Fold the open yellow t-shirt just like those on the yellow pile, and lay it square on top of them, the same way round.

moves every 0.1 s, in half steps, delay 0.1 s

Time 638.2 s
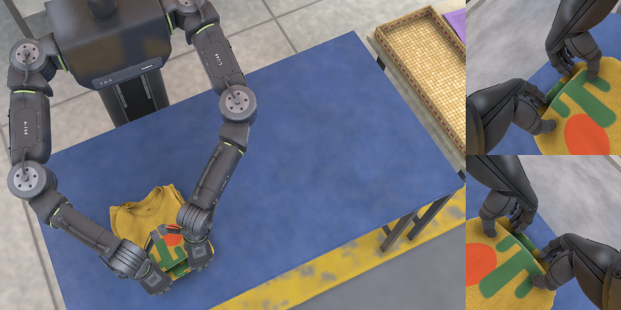C565 R442854334484590540563540434033t512516604i518562605m504561605r489563602l477565591e373793375 L462854346474590534474460588034t513484604i518438605m504438605r489437602l477436592e496790421

Rm499502501
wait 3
Rm500503501
Lt500500501
L497498503
hold
Rm500503501
hold
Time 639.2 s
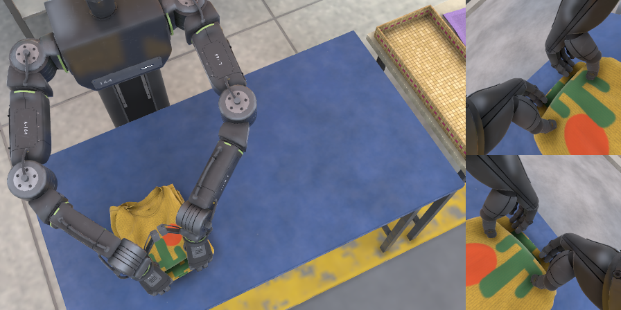C565 R442854334484590540563540434033t512516604i518562605m503562605r489563602l477565591e373793375 L462854346474590534474460588034t513484605i518438605m504438605r489437602l477436592e496790421

Rm500504501
Lt500499499
R500500503501500501500t500504500i500495500m500496500r500495500l500494500 Lt500492499i500505500m500505500r500505500l500505500
R499498504503498503500 L501498504503500500500t500493499
R497498506504498504500t500504500i500495500m500495500r500495500l500494500 L500500506506502503500t500495500i500505500r500505500l500505500
R497498506506498506500t500503500i500495500m500495500r500495500l500495500 L499500507508502503500t500496500i500505500m500505500r500505500l500505500
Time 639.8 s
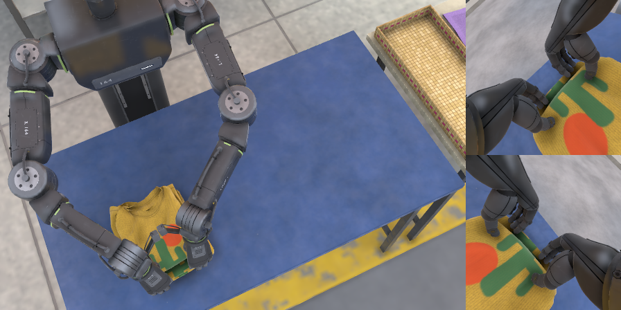C565 R442854334483590541563542434027t512519604i518558605m503558605r489559602l477559591e374793375 L462854346474590535474459587024t513478604i518442605m504442605r489441602l477440592e496790421

R496498507507498507500t500503500i500495500m500495500r500495500l500495500 L497500508510502504500i500505500r500505500l500505500
R496498507508498509500t500503500i500495500m500495500r500495500l500495500 L499500510510502504500t500496500i500505500m500505500r500505500l500506500
R496498507507500507500t500504500i500495500m500495500r500495500l500496500 L497500508510502504500t500496500i500505500m500505500r500505500l500506500
R496498507506500506500t500504500i500495500m500495500r500495500l500496500 L499498507508500503500t500495500i500505500m500505500r500505500l500506500
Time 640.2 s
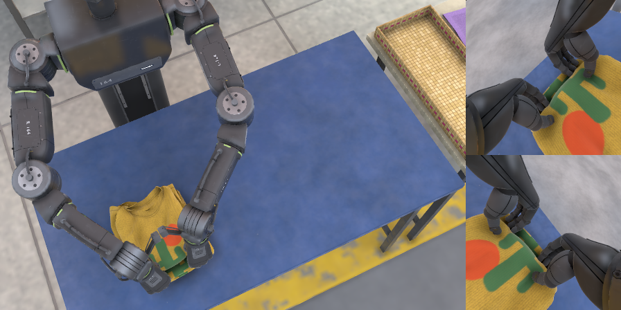C565 R441854335479587544562547437018t513522604i518553605m503552605r489553602l477554591e376793375 L461854347472587540476454585016t513475605i518447605m504447605r489447602l477446592e494790421

R496498507504500504500t500504500i500495500m500495500r500495500l500496500 L497498508t500495500i500506500m500505500r500505500l500506500
R496498507t500504500i500494500m500495500r500495500l500496500 L499496510503500500500t500495500i500506500m500505500r500505500l500506500
R496496507t500505500i500494500m500495500r500495500l500496500 Lt500494500i500507500m500505500r500505500l500506500
Rt500505500i500494500m500495500r500494500l500496500 Lt499493500i500507499m500506500r500505500l501506500
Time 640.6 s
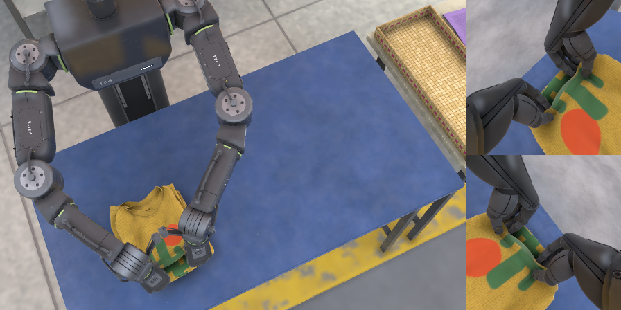C565 R441854336477585547561550439009t513525605i518547606m503547605r489547602l477549591e377793375 L461853348471586542477451584007t513471605i518453606m504452606r489453602l476454592e494791420

Rt500506500i500493499m500495500r500494500l500496500 L500498506t499493499i500508498m500506499r500506500l501506500
Rt500507500i500493498m500494500r500494500l500496500 Lt499492499i500507498m500506499r500506500
Rt499508499m500494499l500495500 Lt499491499m500506499r500505500
Rt500514496i499492497m500496498l500495500 Lt500486495i499507497m500504498
